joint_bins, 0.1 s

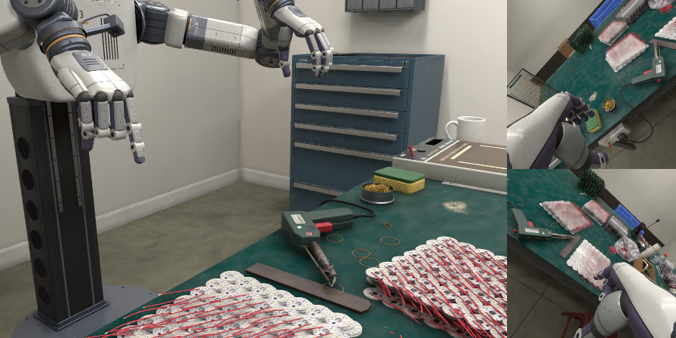R joints 52 57 -41 113 -128 85 -138, 563 -289 172, 0 0 -100, 100 0 0, 72, tips 15 -12 123, 15 105 124, 6 44 74, -10 40 66, -21 39 60. L joints 72 45 -51 113 53 -97 47, 568 200 251, 4 6 -100, -100 7 -3, 62, tips 15 -9 124, 21 -85 125, 4 -86 125, -12 -86 122, -27 -86 110. Torso joints 609. Camera 1119 -686 326, -59 76 -27, 79 61 0

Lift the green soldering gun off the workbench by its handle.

128 128 128 128 128 128 128 190 128 128 128 128 128 128 128 128 128 128 128 128 128 128 128 128 118 121 119 117 134 123 159 128 128 128 128 127 128 128 128 128 128 130 128 128 129 128 128
